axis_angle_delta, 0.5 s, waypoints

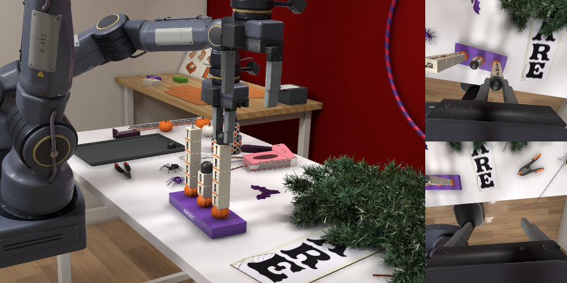R 321 -501 383, 0 0 -100, 0 -100 0, 110. L 456 -233 226, 0 0 -100, 8 -100 0, 27. Base. Camera -251 -1272 571, 53 80 -27, 84 -54 3

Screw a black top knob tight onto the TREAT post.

right position: 0.0 0.0 0.0
left position: 0.0 0.1 0.0; rotation: 0.00 0.00 -1.00 61.4; gripper: 2.2
